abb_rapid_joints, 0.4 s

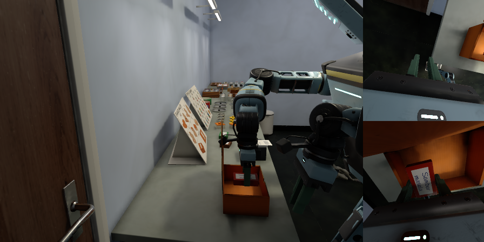R joints 113 3 -110 85 98 -72 82, 452 36 104, -1 -1 -100, -3 -100 1, 54. L joints 140 79 -122 137 81 -76 56, 373 332 200, 26 -1 -96, -5 -100 0, 22. Torso joints 470. Base. Camera 558 873 552, 14 -95 -27, -99 -13 -4
T_ROB_R: MoveAbsJ [113.1,3.2,-110.0,85.1,97.6,-71.8,81.6], vmax, fine, tool0;
T_ROB_R: g_MoveTo 54.1;
T_ROB_L: MoveAbsJ [140.4,78.8,-122.3,137.2,81.1,-76.3,55.9], vmax, fine, tool0;
T_ROB_L: g_MoveTo 22.4;
Set_torso [470.0];
Set_base [0.0,0.0,0.0];

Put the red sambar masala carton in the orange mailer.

T_ROB_R: MoveAbsJ [106.4,1.3,-114.2,80.7,92.8,-66.6,81.0], vmax, fine, tool0;
T_ROB_R: g_MoveTo 50.7;
T_ROB_L: MoveAbsJ [140.6,78.9,-122.2,137.3,81.2,-76.5,55.8], vmax, fine, tool0;
Set_base [0.0,-0.1,0.0];
